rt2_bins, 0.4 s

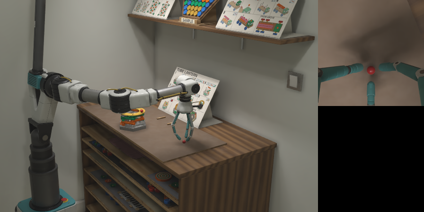R 520 -631 39, 0 0 -100, -90 -44 0, 34, tips 0 -23 199, 20 12 200, -20 12 199. Base. Camera -819 -2055 863, 60 73 -32, 77 -63 0

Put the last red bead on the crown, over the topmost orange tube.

0 127 129 115 128 128 128 224 128 133 128 124 125 128 133 126 128 128 128 128
